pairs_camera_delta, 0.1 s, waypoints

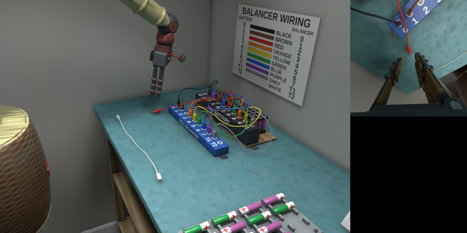R -75 -107 1243, -17 86 48, -24 44 -87, 35. Base. Camera 576, 0 -89 -45

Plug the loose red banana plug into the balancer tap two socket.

position x=+4 y=+34 z=+18 rotation rx=+0.1 ry=-5.0 rz=-2.6 grip=-10 | base forward=+0 left=+0 turn_left=+0.0
